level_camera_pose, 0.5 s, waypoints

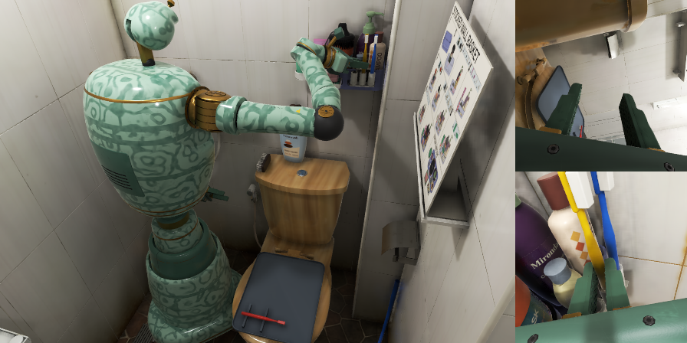R 310 445 1146, 92 32 22, 23 2 -97, 11. L -224 1016 1201, 92 0 -40, -18 -89 -42, 45. Base. Camera 1228, -4 60 80, 100 7 0
R578611536592532522523502403011 L444754550592500460482411458045 B500500500

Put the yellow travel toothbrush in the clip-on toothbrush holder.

R577612536592532523523502403000
